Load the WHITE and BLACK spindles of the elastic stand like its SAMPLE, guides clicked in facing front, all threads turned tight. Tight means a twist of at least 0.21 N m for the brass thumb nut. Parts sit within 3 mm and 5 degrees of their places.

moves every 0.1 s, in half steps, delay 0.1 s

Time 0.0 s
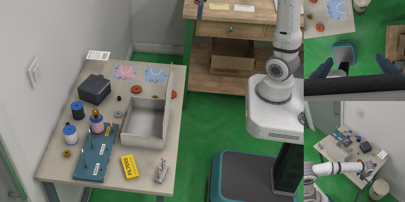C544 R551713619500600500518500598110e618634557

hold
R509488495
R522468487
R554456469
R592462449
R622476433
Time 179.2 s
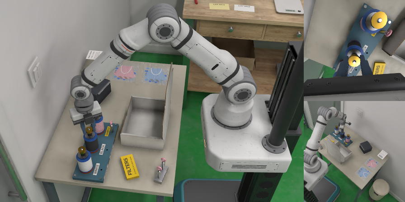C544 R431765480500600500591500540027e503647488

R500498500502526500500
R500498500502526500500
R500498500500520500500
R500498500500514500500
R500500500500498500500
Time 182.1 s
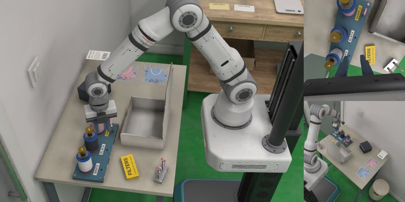C544 R450752468499600500596501529029e520634483

R622508429500472498500
R626516435500472500500
R628524445500472500500
R628538465500474498500
R623550486500476498500
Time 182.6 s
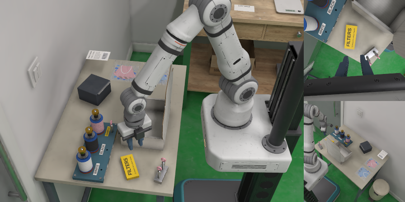C544 R481755451499600501586500551029e536626477

R604556510498480498500
R578556528498484498500
R547548532
R521536523500496500500
R508518511500498500500
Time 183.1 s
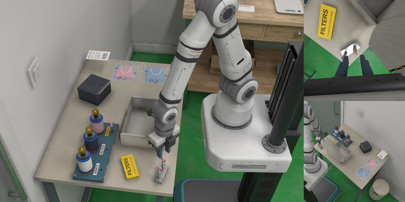C544 R504768454500600500577500564029e539626474

hold
R500500500
hold
hold
hold
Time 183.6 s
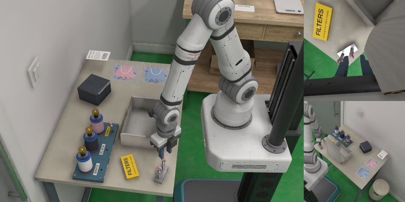C544 R505771455500600500576500565029e537627474

R500500500
R498504498
R497508496500498500500
R497510496
R497510496
R496510497
R497512496
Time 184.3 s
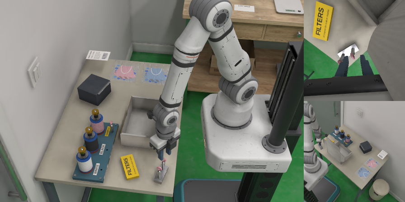C544 R505773454500600500576500565029e535628472

R498512498
R500512500500498500500
R500510500
R500512500
R500512500
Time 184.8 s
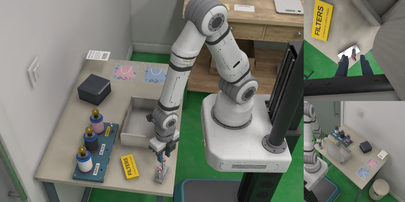C544 R504776454500600500575500566029e532630470

R500512500
R500512500
R500510500
R500506500
hold
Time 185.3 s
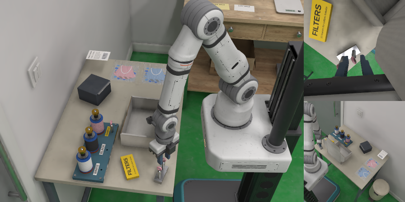C544 R504779454500600500575500566029e529632469

hold
R500500500500500500471
hold
hold
hold
hold
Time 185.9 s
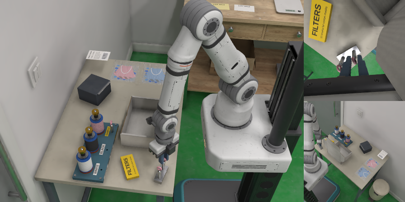C544 R504779454500600500575500566010e528632468

hold
R502496500
R502482500
R498468500
R487458496500504500500
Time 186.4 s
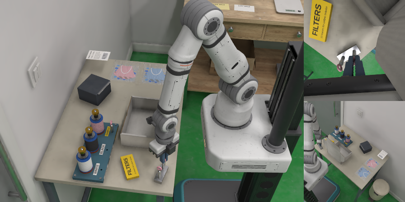C544 R504778454500600500575500566004e530631469

R470458490500512500500
R441468482500522500500
R414480479500532500500
R395490484500542500500
R388496489500550500500
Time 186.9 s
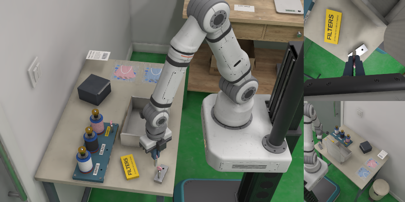C544 R494769451500600500584500555004e532629472

R385498499500554500500
R384500505500556502500
R385504513500554502500
R390506519502550502500
R402508519502540502500
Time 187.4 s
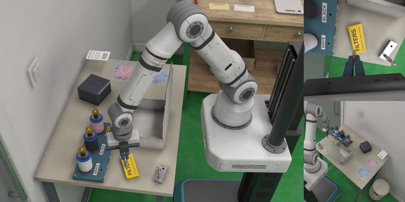C544 R465769450500600500599500512004e518637472

R416510517500530502500
R439512512500518500500
R461510507500510500500
R482506500
hold
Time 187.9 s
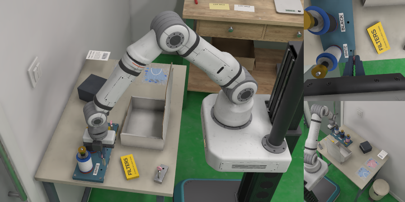C544 R446772454501600500599499487004e507646474

R500498500
hold
hold
R494508497498500500500
R487518494496500503500
R487520494496500501500
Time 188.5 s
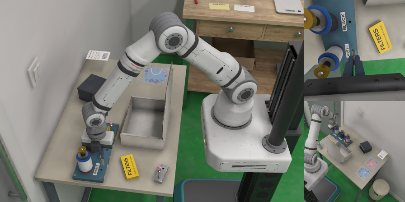C544 R444772454500600500599500487004e506647474

R496512497498500500500
R500508500
R502508500
R500510500
R500510500
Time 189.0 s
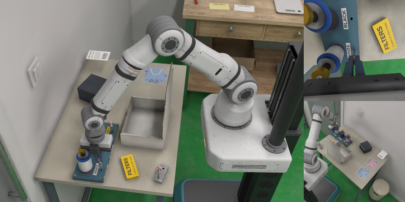C544 R443776453500600498599500487004e503649473

hold
hold
hold
R500504500
R500510500
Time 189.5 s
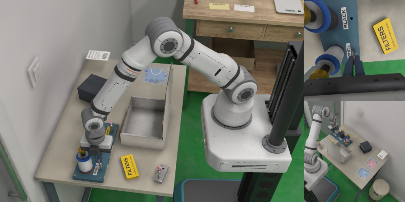C544 R443777453500600498599500487004e503650473

R500514500
R502512500
R502514500
R502520500
R500524500
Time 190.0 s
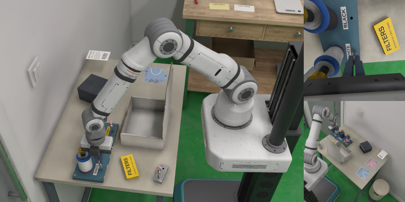C544 R443779453499600498599501487004e502651473

R500526500
R500528500
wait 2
R500520500
R500514500
R500506500
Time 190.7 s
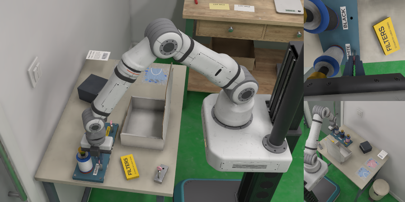C544 R443779453499600498599501487004e502651473

R500498500
R500496500
R500494500
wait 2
R500496500
R500498500500500500516
hold
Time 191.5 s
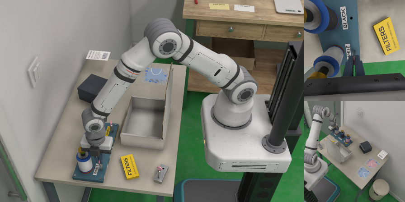C544 R443779453500600498599500487004e502651473

hold
hold
hold
hold
hold
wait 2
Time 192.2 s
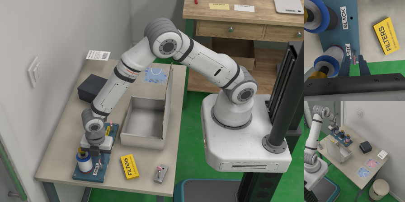C544 R443779453500600498599500487020e502651473

hold
R500502500
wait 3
R502480500
R504462499500498500500
R518444498500490500500
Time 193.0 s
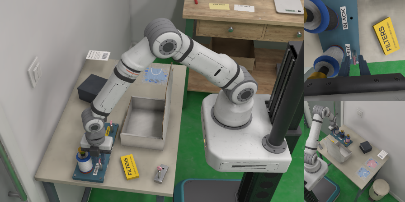C544 R443778453500600498599500487020e502650473

R538442497500478500500
R567448491500458500500
R595462487502442500500
R607474486502430500500
R607484486502426500500
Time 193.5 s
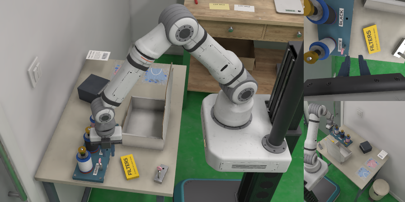C544 R455765451500600498599500514020e515639474

R605494486500424498500
R605502484500424498500
R605510484500426500500
R605516484502428500500
R597522485502440500500
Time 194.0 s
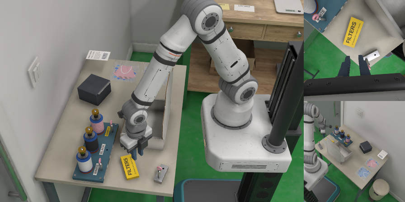C544 R482764448500600499570501572020e530630473

R581526485500452500500
R557528488500468500500
R535524493500482498500
R518514498
R506504499
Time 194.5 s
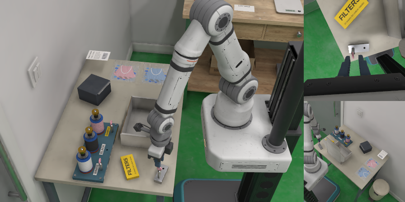C544 R500771445500600500538500592020e535629468

R500498500500500500500
hold
R500500500
R500502500
R498506498
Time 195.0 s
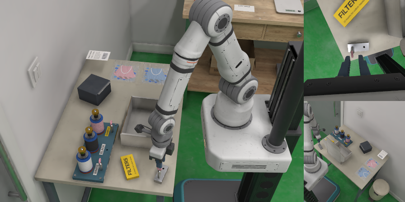C544 R501771445500600500537500593020e535629468

R496510497
R496512497
R497512496
R498512498
R498512498
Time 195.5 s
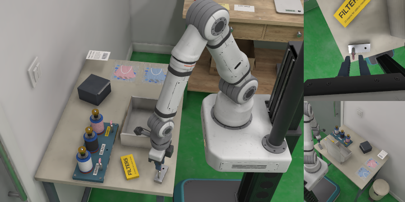C544 R500774444500600500537500593020e532630466

R498510500
R500510500
R500512500
R500512500
R500512498
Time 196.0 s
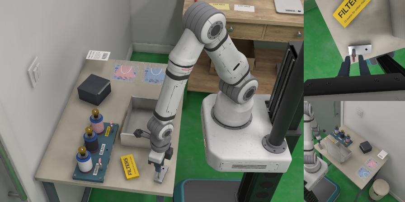C544 R500777444500600500537500593020e530632465

R500512500
R500512500
R500508500
R500504500
hold
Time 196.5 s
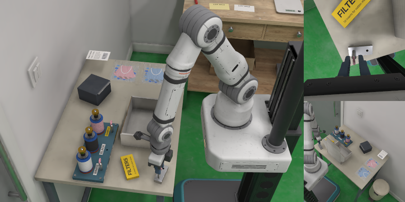C544 R500780444500600500537500593020e528634463

hold
R500500500500500500480
hold
hold
hold
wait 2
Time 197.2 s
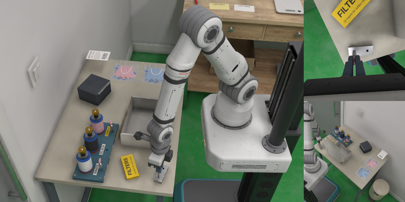C544 R500780444500600500537500593005e527634463

R500498500
R500486500
R500468500
R489454508500506500500
R472448518500518500500
R446454533500536500500
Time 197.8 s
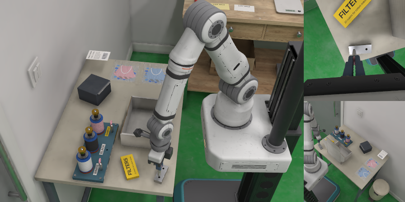C544 R499774444500600500539500592005e531631466

R422466549500554500500
R409482559500566500500
R405494561500572500500
R409500561500576502500
R411504560502576502500
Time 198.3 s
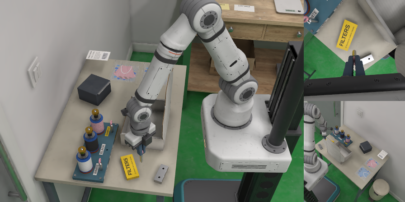C544 R481767456501600499576500565005e527630476

R411508560502574502500
R409514561502572500500
R413516560500564500500
R423516555500554502500
R439514544500538502500
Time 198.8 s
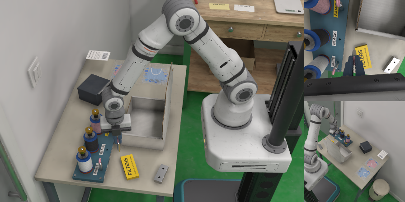C544 R458769471501600500600499507005e514638483

R458514530502522502500
R476508517500510500500
R491504507500504500500
hold
hold
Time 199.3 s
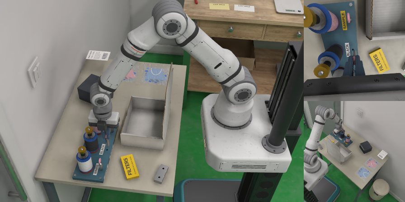C544 R448772478500600500599500487005e507643487

hold
R496508497
R491518493
R491520493
R496514499
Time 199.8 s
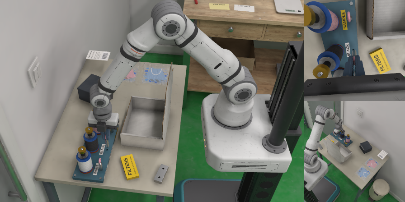C544 R447774477500600500599500487005e506644486

R500508502
R502508502
R500510500
R500510500
R500506500
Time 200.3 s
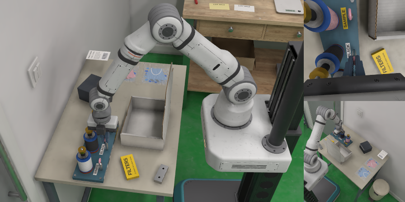C544 R446777477500600500599500487005e504646486

hold
hold
R500504500
R500508500
R500512500
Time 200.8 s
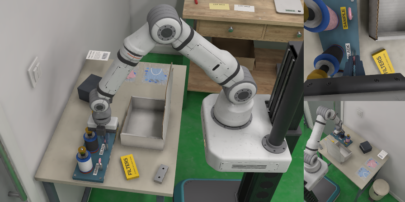C544 R446778477500600500599500487005e503647486

R500512500
R502514500
R502518500
R500524498
R500526498
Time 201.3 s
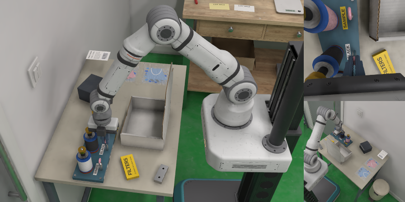C544 R446779477500600500599500487005e502647486

hold
hold
R500520498
R500512498
R500504498
R500498498
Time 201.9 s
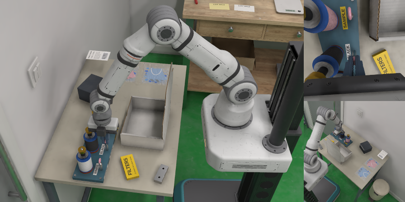C544 R446779477500600500599500487005e502648486

R500496498
R500494498
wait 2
R500496498
R500498498500500500515
hold
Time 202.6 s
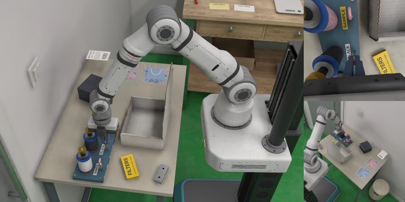C544 R446779477500600500599500487005e503647486

hold
hold
hold
hold
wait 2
R500484500
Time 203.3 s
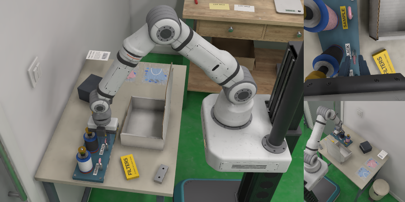C544 R446779477500600500599500487020e503647485

R502466500500500500530
R506446501
R516432502
R539416505
R561406506
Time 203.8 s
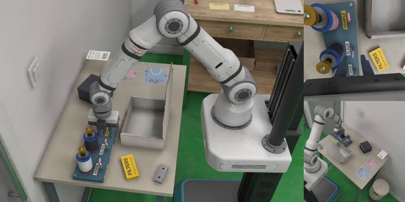C544 R448768477500600500599500487036e509641486

R578402508
R580408509
R572420509
R557436506
R541454503
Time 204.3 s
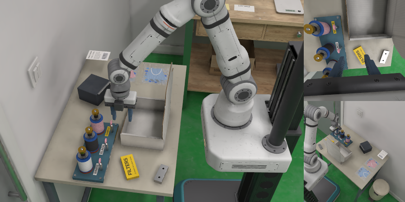C544 R467745480499600500599500487050e533626489

R525470503
R512484502
hold
R500500500
hold
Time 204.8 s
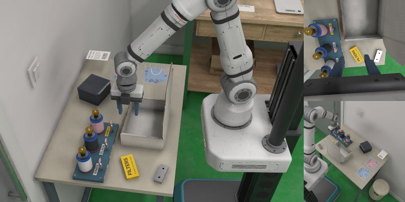C544 R471739480500600500599500487050e543622491

hold
hold
hold
hold
hold
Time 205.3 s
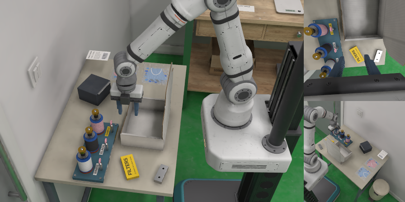C544 R471740480500600500599500487050e542622491

hold
hold
hold
hold
hold
